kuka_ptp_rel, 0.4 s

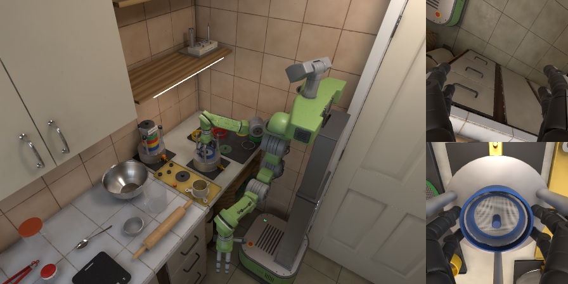R joints -36 32 47 29 126 140 73, 537 132 116, 0 0 -100, 2 100 0, 96, tips 19 -57 147, 18 55 147, -18 56 147, -18 -57 147. L joints 91 -6 73 50 109 161 -45, 77 638 100, 0 0 -100, -45 89 0, 126, tips 18 74 147, 18 -74 147, -18 -74 147, -18 74 147. Torso joints 748. Base. Camera -210 1144 1221, 44 -64 -63, -82 -57 0

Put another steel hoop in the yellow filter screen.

R: PTP_REL {A1 0.02, A2 2.06, A3 4.91, A4 -4.22, A5 -4.31, A6 5.64, A7 -4.32}
R: GRIP(105.3)
R: SET_thumb({thumb_x -1.1, thumb_y -1.1, thumb_z 0.1})
R: SET_index({index_x 0.0, index_y 2.8, index_z 0.1})
R: SET_middle({middle_x 0.0, middle_y 2.5, middle_z 0.1})
R: SET_ring({ring_x 0.0, ring_y -1.6, ring_z 0.0})
